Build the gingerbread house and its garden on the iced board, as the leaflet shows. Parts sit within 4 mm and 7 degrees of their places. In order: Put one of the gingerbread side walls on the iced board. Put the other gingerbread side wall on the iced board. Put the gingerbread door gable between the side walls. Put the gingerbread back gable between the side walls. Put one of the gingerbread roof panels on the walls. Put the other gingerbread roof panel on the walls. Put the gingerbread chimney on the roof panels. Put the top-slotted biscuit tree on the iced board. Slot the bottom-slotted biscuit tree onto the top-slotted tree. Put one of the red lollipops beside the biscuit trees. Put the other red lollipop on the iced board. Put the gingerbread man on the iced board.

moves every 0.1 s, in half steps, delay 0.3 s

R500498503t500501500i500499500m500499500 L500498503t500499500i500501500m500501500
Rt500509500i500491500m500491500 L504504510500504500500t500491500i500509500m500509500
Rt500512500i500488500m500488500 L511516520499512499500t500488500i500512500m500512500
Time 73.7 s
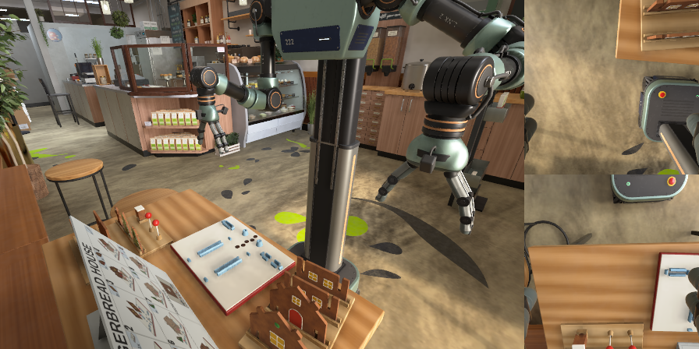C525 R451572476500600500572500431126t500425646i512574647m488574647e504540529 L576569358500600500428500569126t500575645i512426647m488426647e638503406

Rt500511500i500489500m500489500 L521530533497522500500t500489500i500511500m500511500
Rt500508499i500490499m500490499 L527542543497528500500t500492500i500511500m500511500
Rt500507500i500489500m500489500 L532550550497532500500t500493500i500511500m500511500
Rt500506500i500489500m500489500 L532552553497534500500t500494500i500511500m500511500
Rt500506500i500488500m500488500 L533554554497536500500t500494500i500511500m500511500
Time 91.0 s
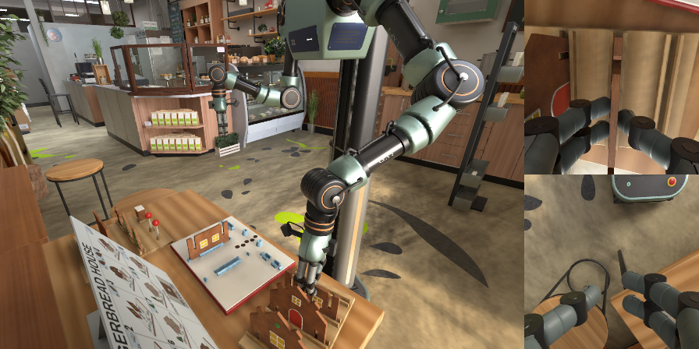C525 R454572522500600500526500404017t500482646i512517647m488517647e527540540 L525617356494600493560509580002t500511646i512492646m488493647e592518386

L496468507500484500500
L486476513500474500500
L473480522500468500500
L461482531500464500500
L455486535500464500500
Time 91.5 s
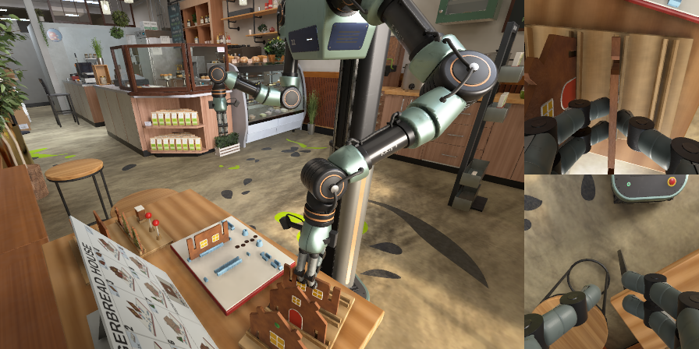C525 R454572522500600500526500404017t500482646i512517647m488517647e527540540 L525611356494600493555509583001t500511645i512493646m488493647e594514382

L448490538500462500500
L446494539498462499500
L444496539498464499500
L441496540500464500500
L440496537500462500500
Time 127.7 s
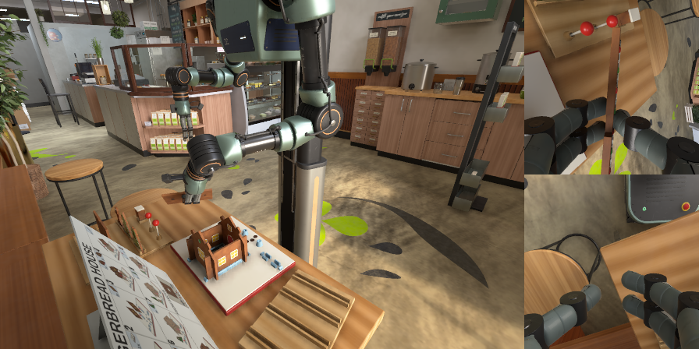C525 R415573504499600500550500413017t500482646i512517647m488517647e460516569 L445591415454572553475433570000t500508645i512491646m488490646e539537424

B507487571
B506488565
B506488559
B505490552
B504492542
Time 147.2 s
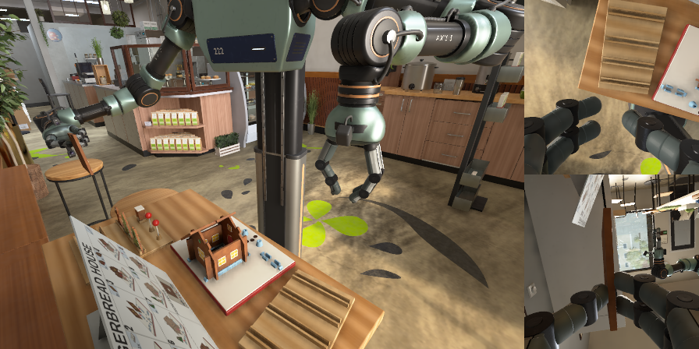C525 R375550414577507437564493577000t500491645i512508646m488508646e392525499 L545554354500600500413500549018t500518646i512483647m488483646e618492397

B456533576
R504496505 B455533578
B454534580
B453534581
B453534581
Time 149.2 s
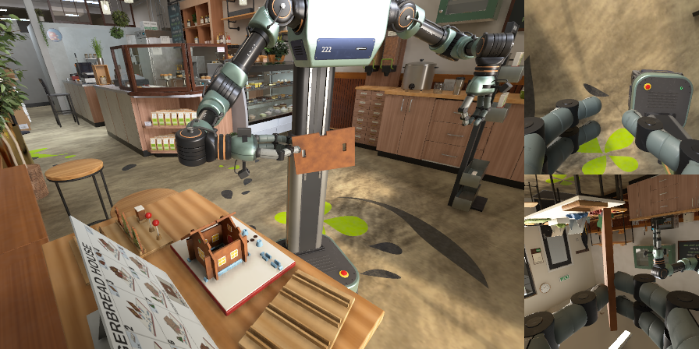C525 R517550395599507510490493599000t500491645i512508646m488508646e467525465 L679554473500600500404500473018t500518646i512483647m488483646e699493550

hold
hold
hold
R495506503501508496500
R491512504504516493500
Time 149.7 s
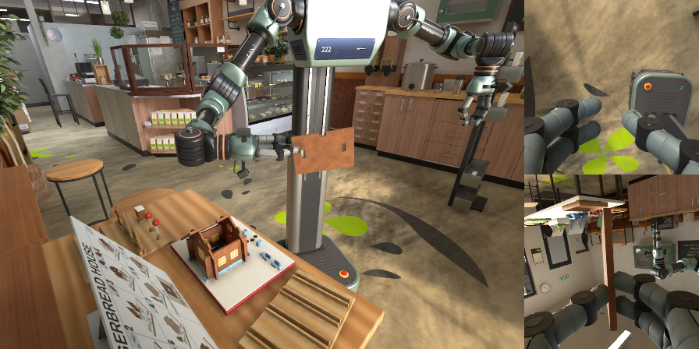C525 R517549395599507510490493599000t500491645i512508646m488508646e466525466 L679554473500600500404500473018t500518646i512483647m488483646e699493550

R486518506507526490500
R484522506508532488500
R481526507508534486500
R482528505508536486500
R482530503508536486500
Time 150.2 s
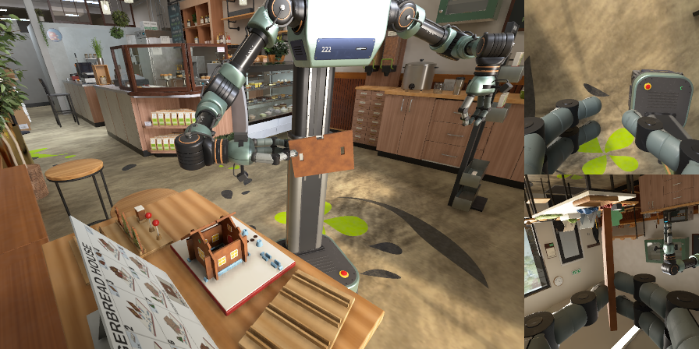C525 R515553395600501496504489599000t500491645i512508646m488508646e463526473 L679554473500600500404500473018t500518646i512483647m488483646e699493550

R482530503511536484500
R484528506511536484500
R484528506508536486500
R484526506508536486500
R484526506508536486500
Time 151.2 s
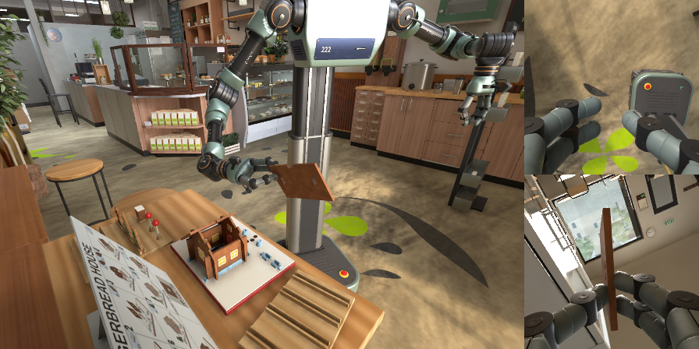C525 R506567395577484438555467577000t500491645i512508647m488508646e462530496 L679554473500600500404500473018t500518646i512483647m488483646e699493550

R486526504508534486500
R484528504510536486500
R484526504508536486500
R486526504508536486500
R487526502508536486500
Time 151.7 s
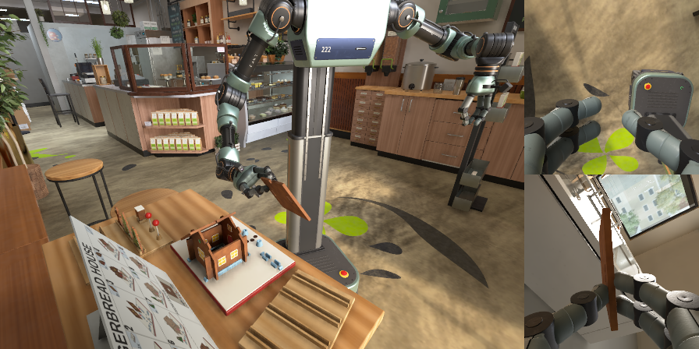C525 R501575395550482415571453552000t500491645i512508647m488508646e469535506 L679554473500600500404500473018t500518646i512483647m488483646e699493550

R487524502510536486500
R485524502510536486500
R484526504508536486500
R485526502508536486500
R487524502508534486500
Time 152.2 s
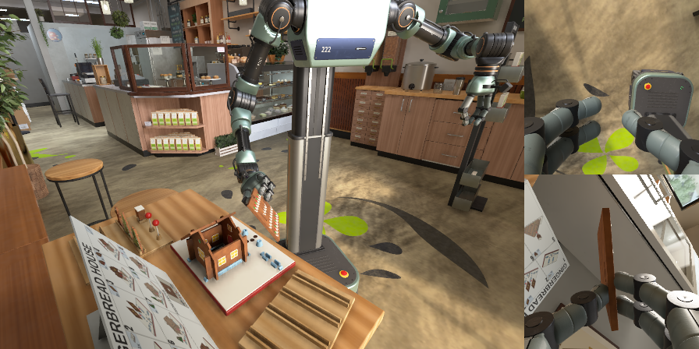C525 R497583395514487402577439519000t500491645i512508647m488508646e481540513 L679554473500600500404500473018t500518646i512483647m488483646e699493550

R487524502508536486500
R486526504510536486500
R486524504511536484500
R486522506508536486500
R488522507508536486500
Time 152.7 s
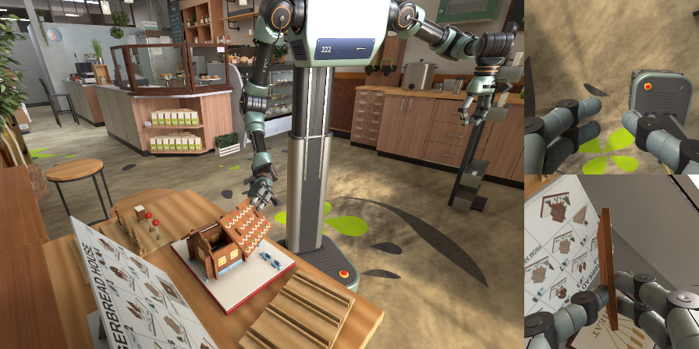C525 R492591395480496402569429489000t500491645i512508647m488508646e492544513 L679554473500600500404500473018t500518646i512483647m488483646e699493550

R488520507508534486500
R487520509508530488500
R488520511504520493500
R488518513503512497500
R491510510
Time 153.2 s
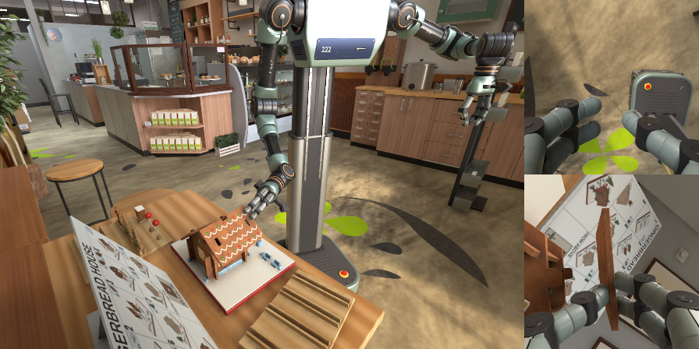C525 R488597397451508413552423464000t500491645i512508647m488508646e502546509 L679554473500600500404500473018t500518646i512483647m488483646e699493550

R496502505501502498500
hold
hold
R498500501
hold
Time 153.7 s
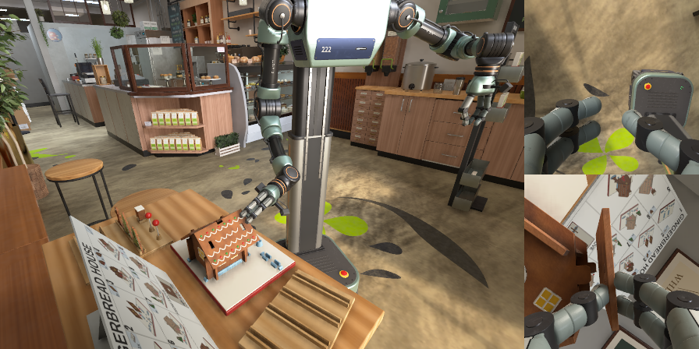C525 R486601399444511418546422458000t500491645i512508647m488508646e503546509 L679554473500600500404500473018t500518646i512483647m488483646e699493550

R497500503498500501500
R495500503495498503500
R495504503494496505500
R493504502494496505500
R493504504494496505500
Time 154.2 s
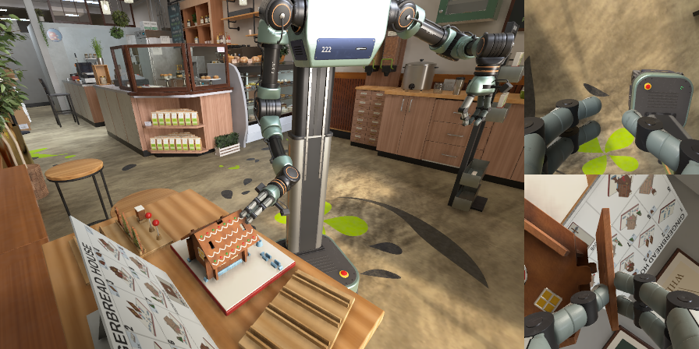C525 R486601399444511418547422458000t500491645i512508647m488508646e503546508 L679554473500600500404500473018t500518646i512483647m488483646e699493550

R494504505494496505500
R492506506494498505500
R490510507
R488516511
R488516513
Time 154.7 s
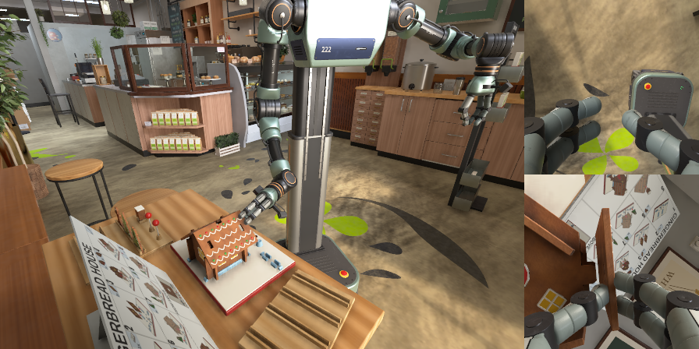C525 R485602400447504415552422464000t500491645i512508647m488508646e503546506 L679554473500600500404500473018t500518646i512483647m488483646e699493550

R490512512
R494506507
hold
hold
hold
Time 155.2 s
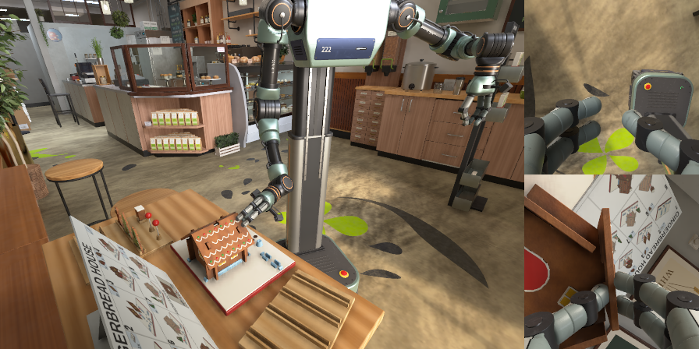C525 R483606402447503415552422465000t500491645i512508647m488508646e502547505 L679554473500600500404500473018t500518646i512483647m488483646e699493550

hold
Ri500483491m500483492
R498500501
hold
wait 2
Rt500510496i500491496m500491496
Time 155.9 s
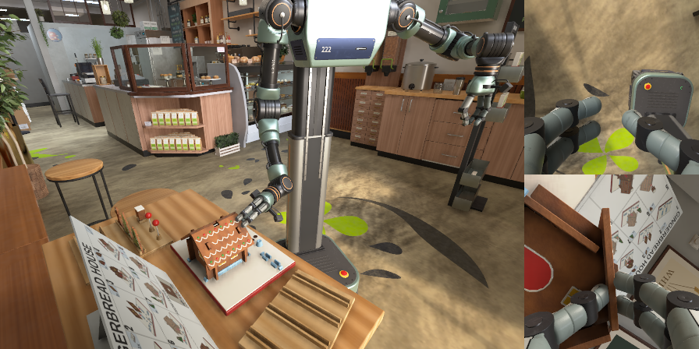C525 R483606402447503415552422465000t500491645i512508646m488508646e502547504 L679554473500600500404500473018t500518646i512483647m488483646e699493550

Rt500501500i500499500m500499500
Rt500498500i500501500m500501500
Rt500497500i500502500m500503500
Rt500496499i500503499m500503499
Rt500493499i500507499m500507499
Rt500494500i500506500m500506500
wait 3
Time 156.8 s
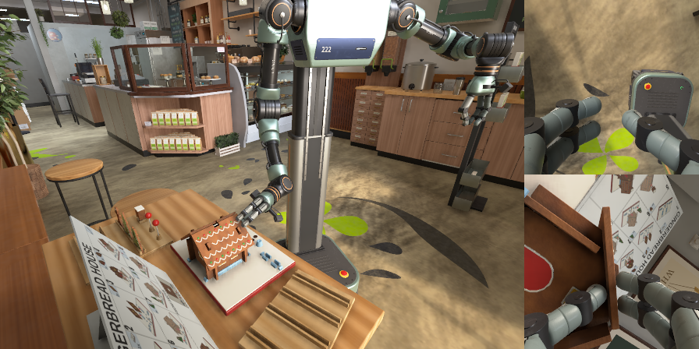C525 R483606402447503415552422465012t500484644i512514646m488514646e502547504 L679554473500600500404500473018t500518646i512483647m488483646e699493550

Rt500499501
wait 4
R509498519t500491500i500508500m500508500
R518498538t500486500i500511500m500511500
R513504549500496494500t500489500i500510500
R500508550502494486500t500495500
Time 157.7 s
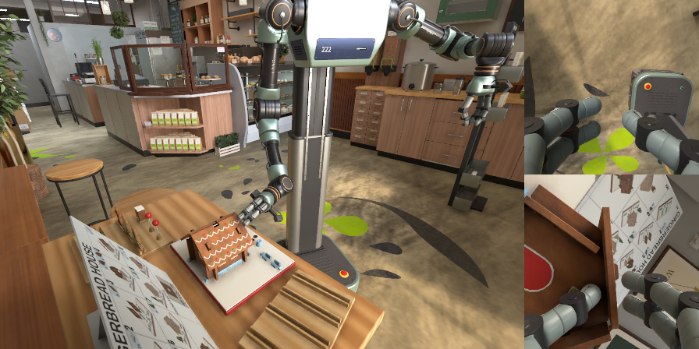C525 R484606403447503415552422465021t500480646i512518647m488518647e503546506 L679554473500600500404500473018t500518646i512483647m488483646e699493550

R484514549505490476500
R471520550507488469500t500501500
R463522550507486467500
R462518545507486467500
R461518541507486467500
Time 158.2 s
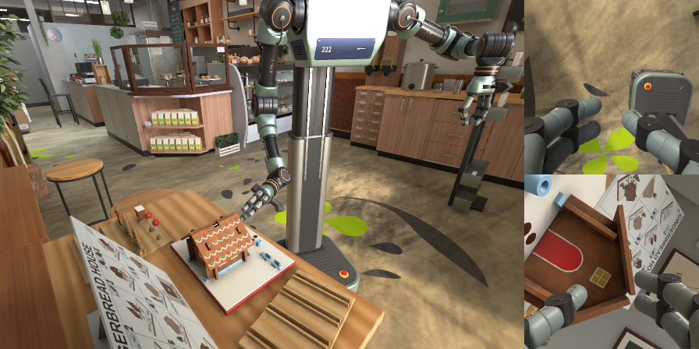C525 R483610416454514412541416465041t500470646i512528647m488528647e497543520 L679554473500600500404500473018t500518646i512483647m488483646e699493550

R460516536510488465500
R459514534512488466500
R460512532514488467500
R459512526513490468500
R458510521516492467500
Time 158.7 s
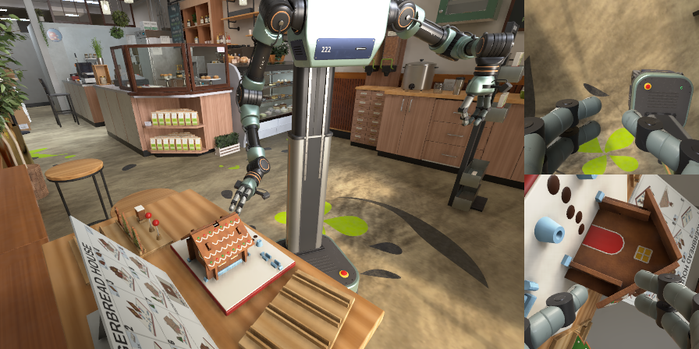C525 R473615427472534410518410461040t500471646i512528647m488528647e480534529 L679554473500600500404500473018t500518646i512483647m488483646e699493550

R458508515518492468500
R455506510520494468500
R456504502523496471500
R456502496525498472500
R458498486525500472500
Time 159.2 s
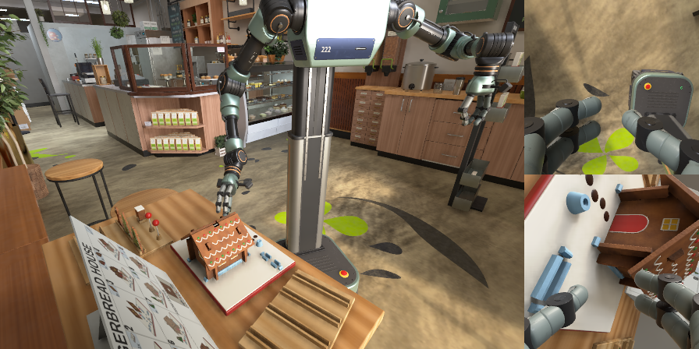C525 R463618432492552415495415448040t500471646i512528647m488528647e463523528 L679554473500600500404500473018t500518646i512483647m488483646e699493550

R457494482526502474500
R461490476528506477500
R467488472529510479500
R477486472526510482500
R482486476524508488500
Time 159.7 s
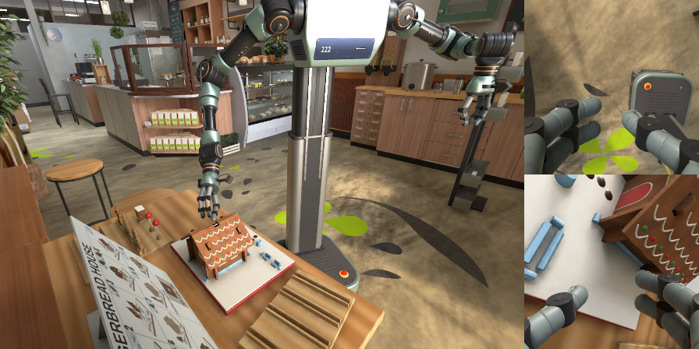C525 R452618428507571430475433430040t500471646i512528647m488528647e447512516 L679554473500600500404500473018t500518646i512483647m488483646e699493550

R484484477524510490500
R484480475527514493500
R486476475529516494500
R489472474530520496500
R492470477530520498500
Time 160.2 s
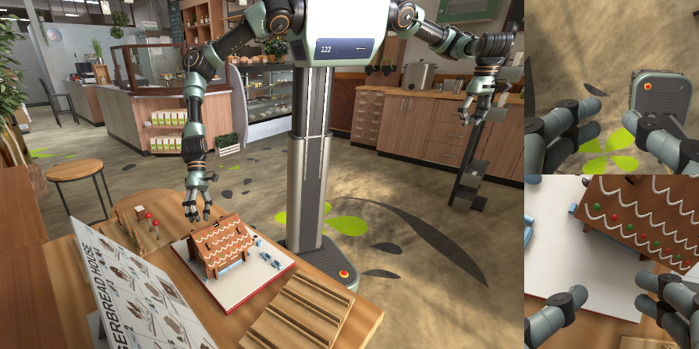C525 R447615422510584446462453420040t500471646i512528647m488528647e441506506 L679554473500600500404500473018t500518646i512483647m488483646e699493550

R495468480527520500500
R496466484523518500500
R498472491516514501500
R499482496512510501500
R501490498
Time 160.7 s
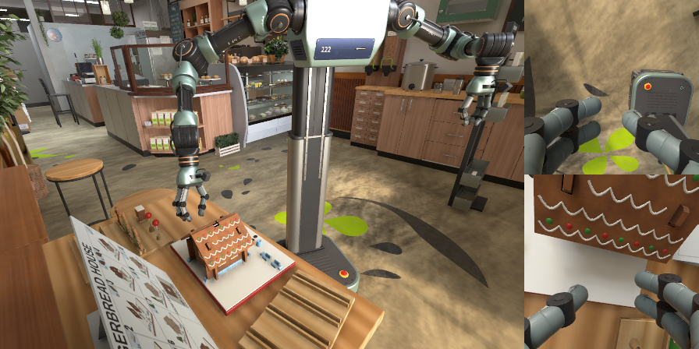C525 R445607416504595470446477419040t500471646i512528647m488528647e437498492 L679554473500600500404500473018t500518646i512483647m488483646e699493550

hold
hold
hold
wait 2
R501498502
hold
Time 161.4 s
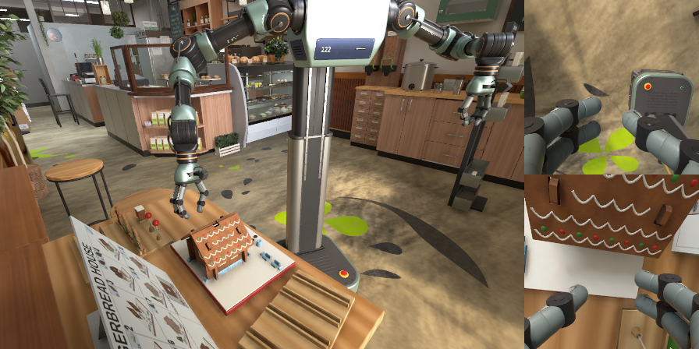C525 R445605415502597476442481420040t500471646i512528647m488528647e437497490 L679554473500600500404500473018t500518646i512483647m488483646e699493550

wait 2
B496496500
B489487500
B479476500
B471467501
B464460501
B459455501
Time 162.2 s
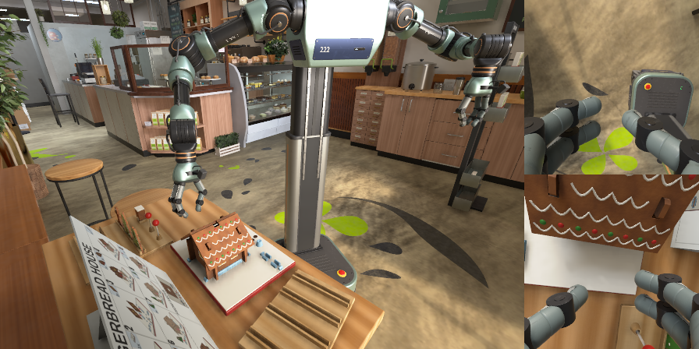C525 R440604417501597476443481420040t500471646i512528647m488528647e431496493 L675555475499600500404499473018t500518646i512483647m488483646e693493553

B458454500
B459454500
B464459501
B470465501
B477474500
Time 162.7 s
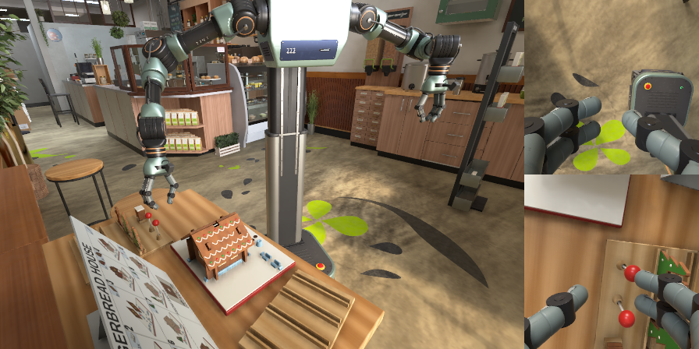C525 R410605432503597475443481420040t500471646i512528647m488528647e403496506 L644554490500600500404500473018t500518646i512483647m488483646e665493567

B486484500
hold
hold
hold
hold
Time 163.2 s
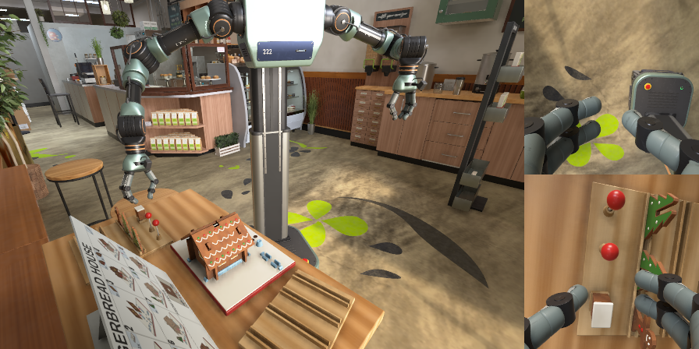C525 R395605438503597475443481420040t500471646i512528647m488528647e389496513 L629553498500600500404500472018t500518646i512483647m488483646e651493574

hold
hold
hold
hold
hold
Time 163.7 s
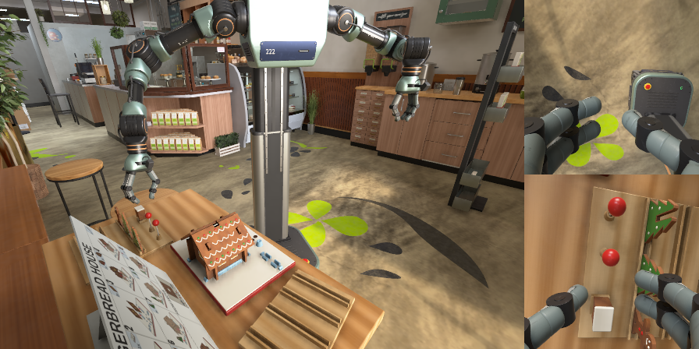C525 R397605438502597476443481420040t500471646i512528647m488528647e389496512 L631554497500600500404500472018t500518646i512483647m488483646e651493574

R495504509504504501500
R485512516510508503500
R472520525513514504500
R464526529517518505500
R466528530519518506500
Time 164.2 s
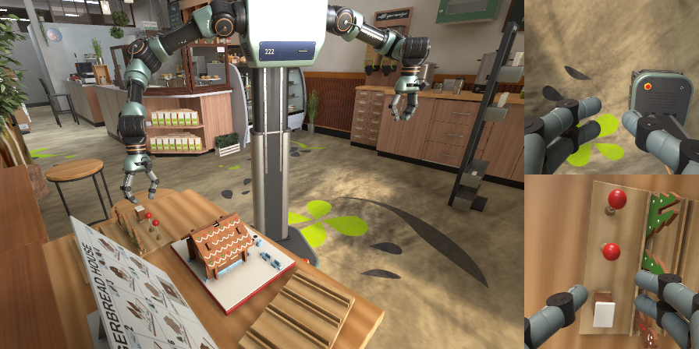C525 R395606439501598479441483421040t500471646i512528647m488528647e389498513 L631554497500600500404500472018t500518646i512483647m488483646e650493574

R472526525517516505500
R482526518513512506500
R491524508507506504500
R499514502
R499502502500502500500
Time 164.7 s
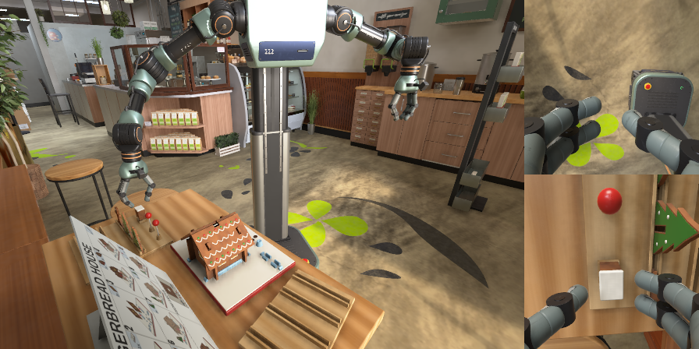C525 R387613446495600494430492429040t500471646i512528647m488528647e395509514 L631554497500600500404500472018t500518646i512483647m488483646e650493574

R499498502
hold
R499502502
R499512502
R499524502498500499500
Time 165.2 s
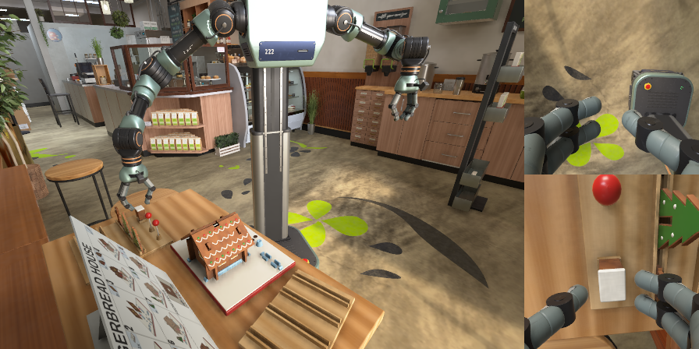C525 R387615446494600495429492430040t500471646i512528647m488528647e396511514 L631554497500600500404500472018t500518646i512483647m488483646e650493574

R498528501
R498526501
R498516501
hold
hold
